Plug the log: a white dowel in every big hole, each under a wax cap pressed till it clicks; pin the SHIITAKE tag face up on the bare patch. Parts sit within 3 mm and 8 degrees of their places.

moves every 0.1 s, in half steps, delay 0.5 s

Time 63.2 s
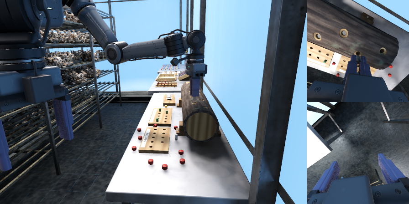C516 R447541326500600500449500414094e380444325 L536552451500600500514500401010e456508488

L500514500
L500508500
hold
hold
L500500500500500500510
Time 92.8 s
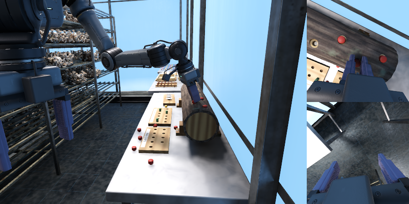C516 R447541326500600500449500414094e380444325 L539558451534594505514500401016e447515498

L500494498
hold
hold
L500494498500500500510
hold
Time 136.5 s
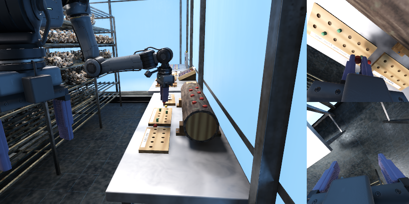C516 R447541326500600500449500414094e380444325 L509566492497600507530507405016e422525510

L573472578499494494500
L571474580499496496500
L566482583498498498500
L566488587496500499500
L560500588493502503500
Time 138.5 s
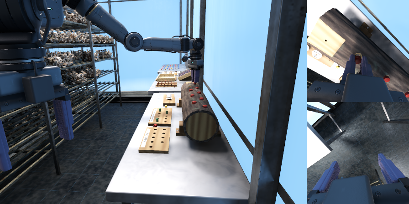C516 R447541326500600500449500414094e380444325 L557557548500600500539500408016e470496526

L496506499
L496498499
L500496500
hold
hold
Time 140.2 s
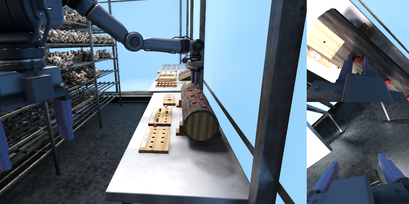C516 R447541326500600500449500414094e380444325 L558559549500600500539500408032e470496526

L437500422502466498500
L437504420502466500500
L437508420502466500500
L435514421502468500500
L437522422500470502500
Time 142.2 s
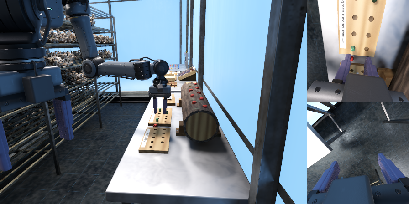C516 R447541326500600500449500414094e380444325 L500582478498600501598502480034e420525508

hold
hold
hold
L500516498
L500534498
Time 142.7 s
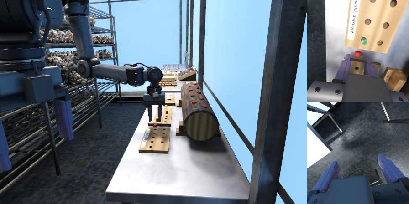C516 R447541326500600500450500414094e380444325 L495587472499600500599501488034e415525505

L498540498502502500500
L500536500
L500520500
L500506500
hold
L500500500500500498466
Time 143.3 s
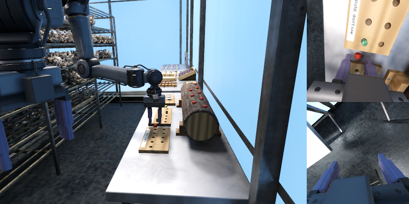C516 R447541326500600500449500414094e380444325 L495591471499600500599501488034e414525503

L500500500
hold
hold
hold
hold
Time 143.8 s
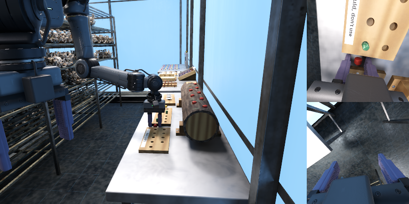C516 R447541326500600500449500414094e380444325 L495596471499600501599501487034e414525501

hold
hold
L500478500
L501458504498504502500
L501452527496512501500
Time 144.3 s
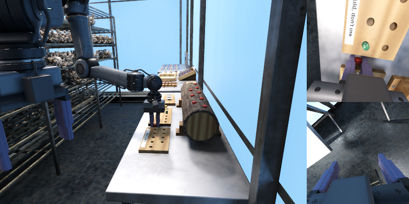C516 R447541326500600500449500414094e380444325 L495596471500600501599500487016e414525501

L499456551496522501500
L496466570495530503500
L495478582495534503500
L489494594497534504500
L484510603500530502500
L481516604502526502500
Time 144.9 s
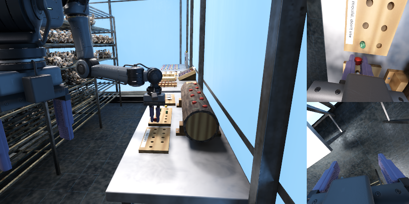C516 R447541326500600500449500414094e380444325 L495587475500600499598500481016e413526505

L483516605504526501500
L489512606504526499500
L495508607502524498500
L505502607502524498500
L516498604503526496500
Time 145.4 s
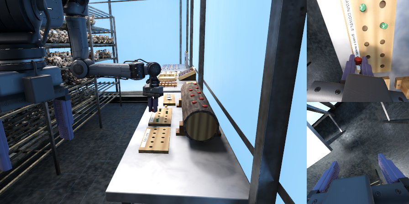C516 R447541326500600500449500414094e380444325 L492585500496600496588501452016e406526508

L525508602503526496500
L528520592501522496500
L524526569501518496500
L517526544501514496500
L507522519
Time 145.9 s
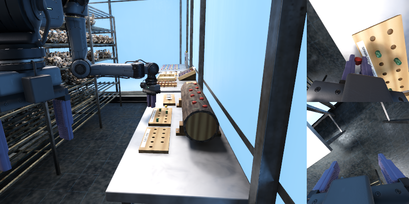C516 R447541326500600500449500414094e380444325 L491587529497600500574502433016e404526509

L503516507
L500514500502500500500
L498512500502500500512
L498508500500500500500
hold
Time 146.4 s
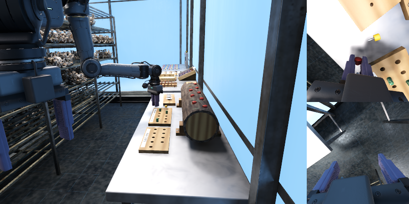C516 R447541326500600500449500414094e380444325 L497593549500600500561500421016e414526511

hold
hold
hold
hold
hold
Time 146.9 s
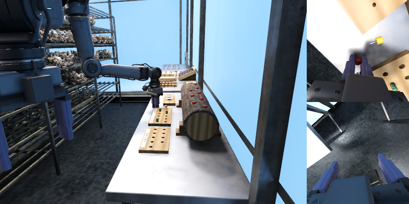C516 R447541326500600500449500414094e380444325 L497596549500600501561500421020e415525512

L502480500500500500505
L505462505
L514460515500496502500
L519468520
L516480513500498500500
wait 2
L500500500
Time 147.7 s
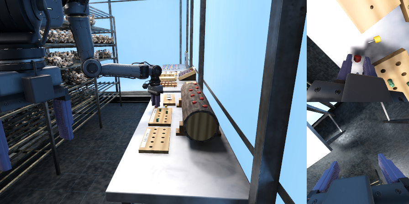C516 R447541326500600500449500414094e380444325 L497591549501600501561500421029e415525512

hold
hold
L500518500
L500536500
L500540500
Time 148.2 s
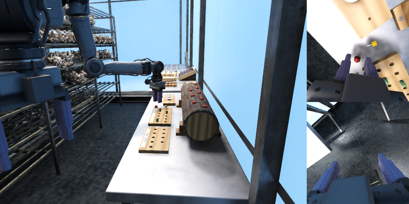C516 R447541326500600500449500414094e380444325 L500587552500600501562500422033e418525514

L502536500
L502522500
hold
hold
L498500500500500500467
L498500500
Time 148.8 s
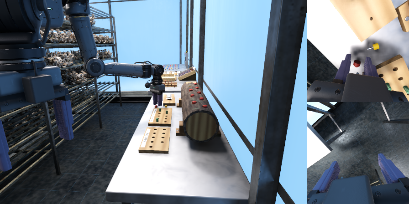C516 R447541326500600500449500414094e380444325 L500593552500600500562500422033e419525514

hold
hold
hold
hold
hold
hold
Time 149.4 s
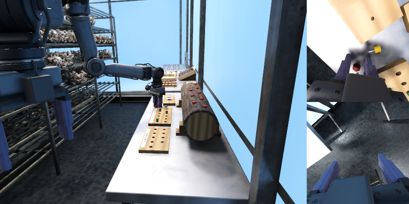C516 R447541326500600500449500414094e380444325 L500596552500600500562500422033e419525514

L502478500
L506456499503502496500
L527448497511508482500
L548448490522516465500e452504506
L566444485529522452500
L574440485530526444500
L576432481531526440500
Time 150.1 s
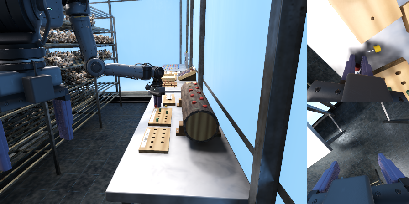C516 R447541326500600500449500414094e380444325 L500594552500600501562500422016e419525514

L575428477529524438500
L572428474528524436500
L570430472526522436500
L566440471522520435500
L564450473520518432500
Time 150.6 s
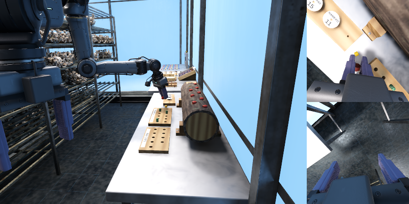C516 R447541326500600500449500414094e380444325 L514579549534592518549499413016e407526517

L563460475518516432500
L563468475516516436500
L552474481511514447500
L535480486507510463500
L518490493503506482500
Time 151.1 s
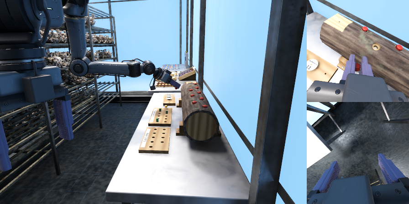C516 R447541326500600500449500414094e380444325 L534560542583551524528499404016e398524522

L506498499501502494500
L500500502
hold
hold
hold
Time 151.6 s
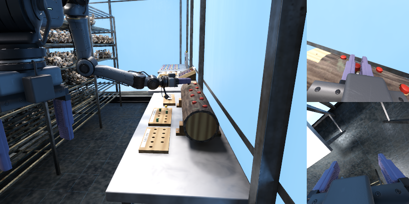C516 R447541326500600500449500414094e380444325 L548552536599499515515500401016e408525522

L500512498
L498524498
L498522498
L500516498
hold
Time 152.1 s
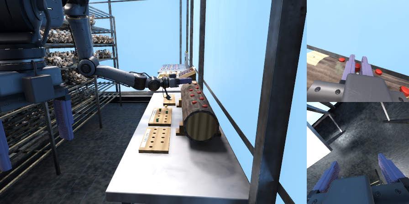C516 R447541326500600500449500414094e380444325 L549551536599497514514500401016e409525522

L500502500
hold
hold
L500500500500500500510
hold
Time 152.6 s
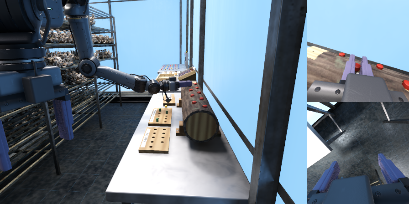C516 R447541326500600500449500414094e380444325 L549556536599497514514500401016e410525522

hold
hold
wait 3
L500492500
L500482500500500500480
hold
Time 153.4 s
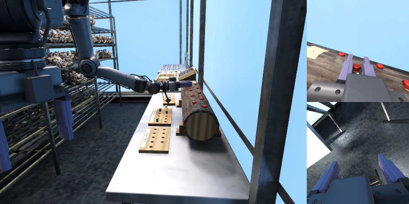C516 R447541326500600500449500414094e380444325 L549556536599497514514500401026e410525522

L498496500
L498500500
hold
hold
hold
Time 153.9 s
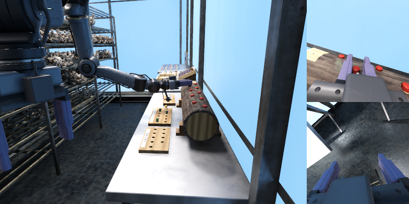C516 R447541326500600500449500414094e380444325 L549553536599497514514500401026e409525522

L500508500
L500518500
L500520500
L498526500
L498534500
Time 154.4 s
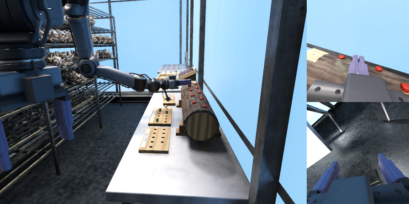C516 R447541326500600500449500414094e380444325 L548553536599497514514500401003e409525522

L498540500
L496542499
hold
hold
L496520499
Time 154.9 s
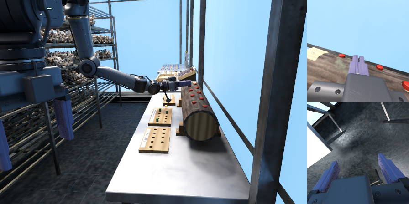C516 R447541326500600500449500414094e380444325 L548555536599494514514500401003e410525521

L496500501500498514540
L494486511498494522540
L490474523495486530540
L485482538490478543540
L481496549486472554540
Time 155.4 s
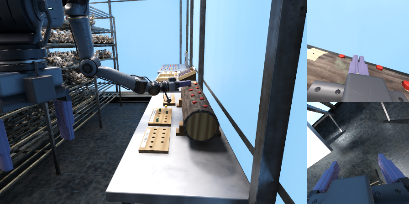C516 R447542326500600500449500414094e380444325 L548555536599492514514500401003e411525521

L474508556483472562539
L471512560481472564500
L468518563477472563500
L466524565473472562500
L463528573469472560500
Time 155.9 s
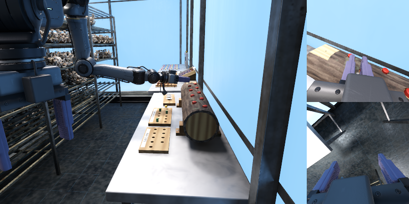C516 R447541326500600500449500414094e380444325 L546551542594522526527500404024e405525521

L462534577465472557500
L461542580462468552500
L461548582461464548500
L461554580465462538500
L464562579468460529500
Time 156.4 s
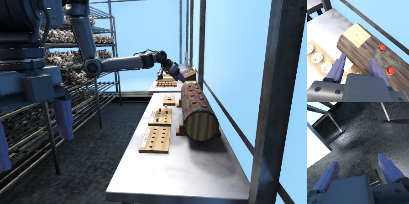C516 R447541326500600500449500414094e380444325 L537556559557574535550503413056e416525521

L469570572474462520500
L476572565479464513500
L481560549486472508500
L488542534493480505500
L493522517498490502500
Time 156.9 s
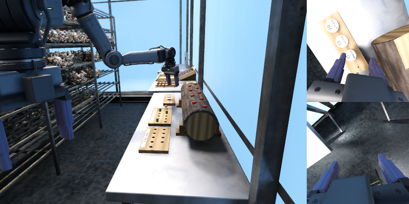C516 R447541326500600500450500414094e380444325 L526569581511598515575502433056e440517529

hold
L498502500
L500502500500500500500
hold
hold
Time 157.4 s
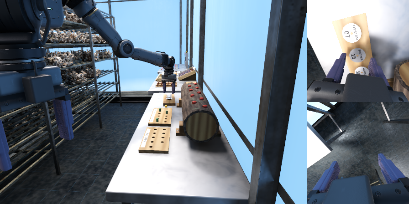C516 R447541326500600500449500414094e380444325 L521584595499600500589501455056e455505539

L500510498
L500522498
L502524498
L502520498
L500512500
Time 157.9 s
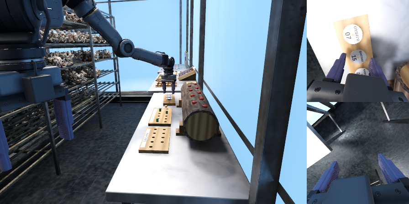C516 R447541326500600500449500414094e380444325 L521584595500600500590500456056e455504540

hold
L500500500
L500500500500500500479
hold
hold
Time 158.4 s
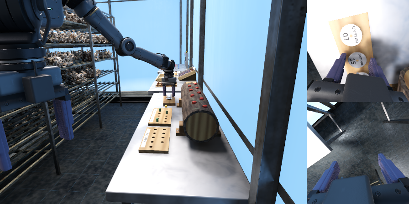C516 R447541326500600500450500414094e380444325 L521589595500600500590500456056e457502541

L500500500
hold
hold
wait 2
L500500500500500500493
L500500500500500500504
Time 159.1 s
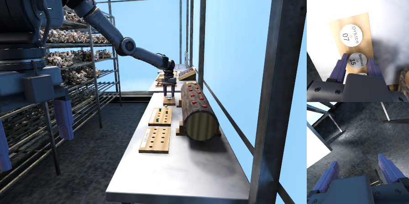C516 R447541326500600500449500414094e380444325 L521589595500600500590500456041e457502541

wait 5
L500482500
L502460498
L514442490498504502500
L530430479495506503500
L539422472493506503500
L542418469493506503500
L543422465493504503500
L549428462496504501500
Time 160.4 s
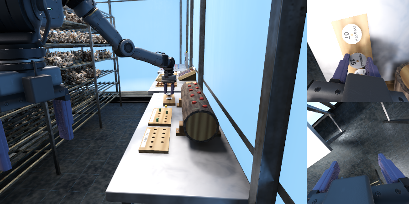C516 R447541326500600500450500414094e380444325 L522584595500600500589500455040e455504540

L562448458
L572472452502502500500
L576494449505500497500
L572510448505498495500
L556512457505500497500
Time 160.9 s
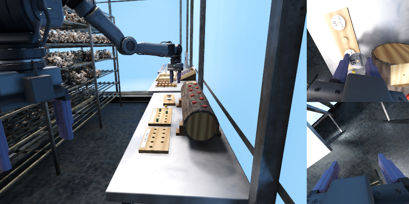C516 R447541326500600500449500414094e380444325 L533562586497600495587500451040e460501539

L539504472505500497500
L521502487
hold
hold
hold
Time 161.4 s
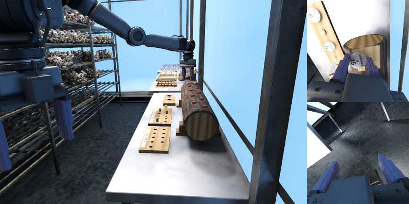C516 R447541326500600500449500414094e380444325 L552559573498600498587500450040e472489535

L500510498
L500520498500500500516
L500514500
hold
hold
hold
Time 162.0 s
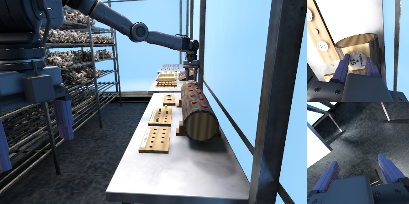C516 R447541326500600500450500414094e380444325 L556559570500600500587500450040e476484534

hold
hold
hold
L498482500502502500474
L494468499502506498500
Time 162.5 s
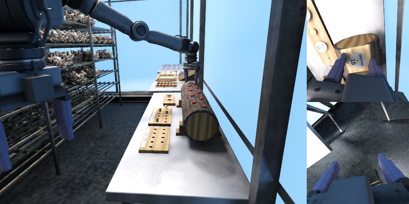C516 R447541326500600500449500414094e380444325 L556562570500600500587500450056e477483534

L478476496505522497500
L458494495507540495500
L441500491508554491500
L431500490510560488500
L428512483508564489500
L429530475505564495500
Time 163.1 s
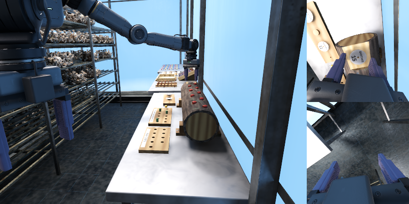C516 R447541326500600500449500414094e380444325 L555557570501600501585500447055e475487533

L437550468502564502500
L442566461501562508500
L447574458500556512500
L449576458500552514500
L452576461500550512500
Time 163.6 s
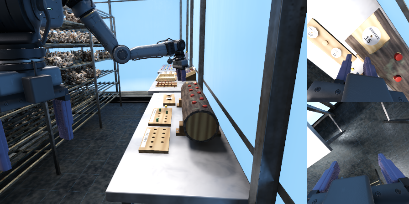C516 R447541326500600500449500414094e380444325 L538558566512599505545499411030e452511528

L455570466500548510500
L462556473499538506500
L475538483499526504500
L488518490500512502500
L498504498500504500500
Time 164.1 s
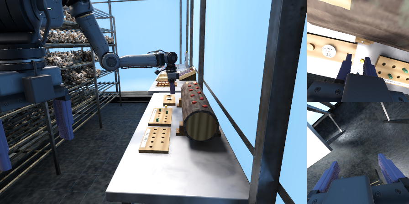C516 R447541326500600500449500414094e380444325 L523577556505600501492501400030e438519521

hold
hold
L500516500
L502532498
L502536498
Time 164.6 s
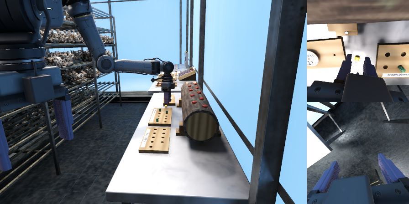C516 R447541326500600500449500414094e380444325 L515588550500600500466500406030e431522519

L502530500
L500518500
L500506500
hold
L500500500500500500470
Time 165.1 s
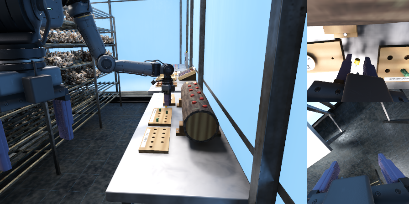C516 R447541326500600500449500414094e380444325 L516592550500600500466500406030e432522520

L500500500
hold
hold
hold
hold
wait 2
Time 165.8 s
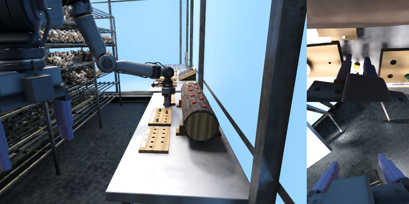C516 R447541326500600500449500414094e380444325 L516596550500600500466500406030e433521520

L500480500
L504458501501498496500
L519444505501486482500
L534436512502474468500
L542428518504466456500
L545422522505462450500
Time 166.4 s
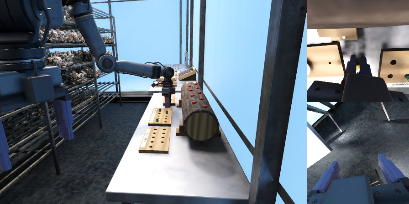C516 R447541326500600500449500414094e380444325 L516595550500600500466500406012e433521520

L548422527506462446500
L556422528504464444500
L562430529505470440500
L563436532505476438500
L560444529505480436500
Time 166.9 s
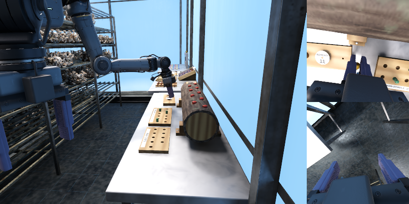C516 R447541326500600500449500414094e380444325 L524578553527596505488509401012e427523514

L559452525508486434500
L551466519509494437500
L546476518509500439500
L541494520510502443500
L539506521509504447500
